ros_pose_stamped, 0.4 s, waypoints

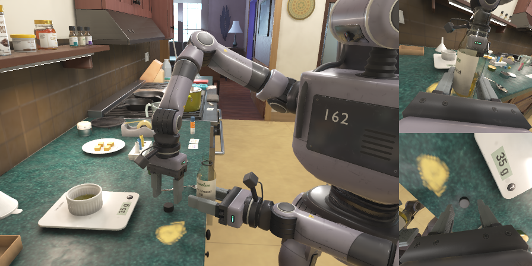R 447 -334 48, 0 -2 -100, 37 -93 2, 55. L 428 -228 85, 35 -94 0, -94 -35 0, 50. Camera 858 238 468, -64 -70 -33, -74 67 2
right_pose: {position: {x: 0.4474, y: -0.3345, z: 0.0476}, orientation: {x: 0.982, y: 0.187, z: -0.003, w: 0.011}}
right_gripper: {position: 0.0553}
left_pose: {position: {x: 0.4279, y: -0.2280, z: 0.0850}, orientation: {x: 0.582, y: -0.403, z: 0.579, w: 0.404}}
left_gripper: {position: 0.0496}

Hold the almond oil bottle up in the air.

right_pose: {position: {x: 0.4444, y: -0.3315, z: 0.0179}, orientation: {x: 0.982, y: 0.187, z: -0.003, w: 0.010}}
left_pose: {position: {x: 0.4280, y: -0.2281, z: 0.0851}, orientation: {x: 0.582, y: -0.403, z: 0.579, w: 0.404}}
left_gripper: {position: 0.0397}
